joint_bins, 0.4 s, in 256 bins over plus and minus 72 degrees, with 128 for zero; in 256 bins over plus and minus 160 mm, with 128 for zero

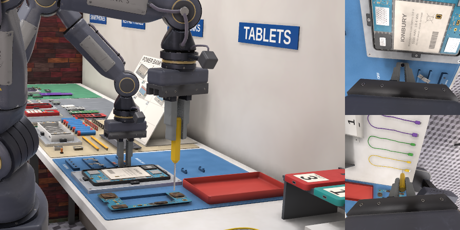R joints 41 -2 22 94 -18 82 -123, 348 -402 1075, 0 0 -100, -96 -27 0, 15. L joints -33 35 -26 107 -7 44 107, 434 132 871, 0 0 -100, -100 -1 0, 11. Torso joints 471. Base. Camera -86 -1355 1301, 40 90 -18, 92 -40 4

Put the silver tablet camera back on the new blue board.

128 128 128 128 128 128 128 0 121 131 130 118 130 139 135 0 128 128 128 128
